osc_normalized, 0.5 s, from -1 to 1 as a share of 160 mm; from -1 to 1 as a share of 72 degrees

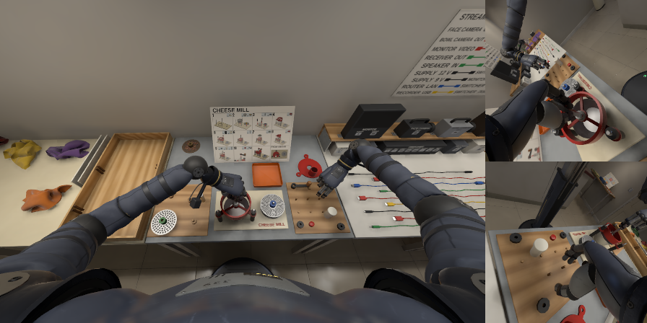R 454 -370 946, 1 1 -100, -64 77 0, 52, tips 15 13 124, 24 80 125, 6 81 126, -10 40 66, -21 39 59. L 387 29 1014, 5 -6 -100, 11 99 -5, 2, tips 15 -37 124, 23 -53 125, 6 -56 126, -10 -43 56, -22 -42 51. Base. Head 0 54. Camera 123 0 1625, 58 0 -81, 0 -100 0

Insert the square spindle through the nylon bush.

[0.000, 0.000, 0.000, 0.000, 0.000, 0.000, -0.10, 0.000, 0.000, 0.000, 0.000, 0.000, 0.000, 0.000, 0.000, 0.000, 0.000, 0.000, 0.000, 0.000, 0.000, 0.000, 0.003, -0.001, -0.047, 0.000, 0.000, 0.000, 0.78, 0.016, 0.076, 0.018, 0.001, -0.036, 0.001, 0.000, -0.069, 0.020, 0.000, 0.000, 0.000, 0.000, 0.000, 0.000, 0.000, 0.000, 0.000, 0.000, 0.000]
